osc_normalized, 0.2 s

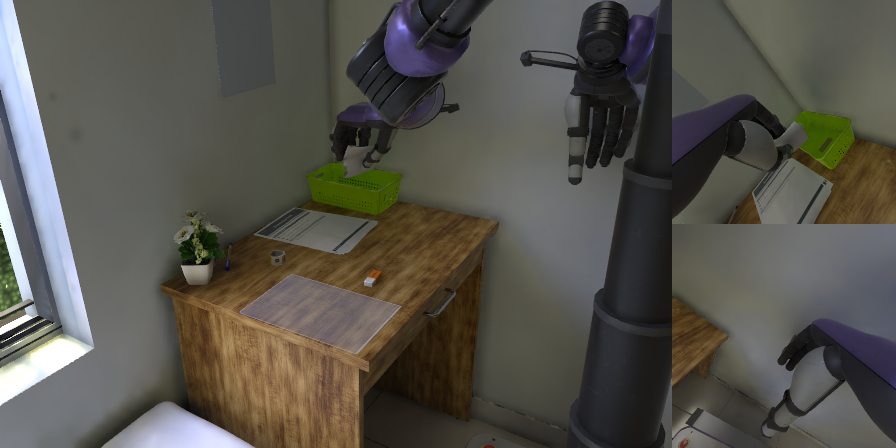R 205 -329 1017, 0 0 -100, 3 -100 0, 118, tips 16 -21 214, 37 123 219, 7 123 219, -22 124 213, -48 128 191. L 753 -303 936, 30 -16 -94, -85 41 -34, 0, tips 31 -83 212, 37 -108 221, 7 -103 220, -22 -103 213, -49 -106 191. Camera -24 1036 1445, 50 -76 -41, -84 -54 -2

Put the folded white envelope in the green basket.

[0.000, 0.000, 0.000, 0.000, 0.000, 0.000, -0.41, 0.000, 0.000, 0.000, 0.000, 0.000, 0.000, 0.000, 0.000, 0.000, 0.000, 0.000, 0.000, 0.000, 0.000, 0.000, 0.120, -0.082, 0.047, -0.007, -0.025, -0.039, 1.00, 0.001, -0.006, -0.001, 0.000, 0.000, 0.000, 0.000, 0.000, 0.000, 0.000, 0.000, 0.000, 0.000, 0.000, 0.000]
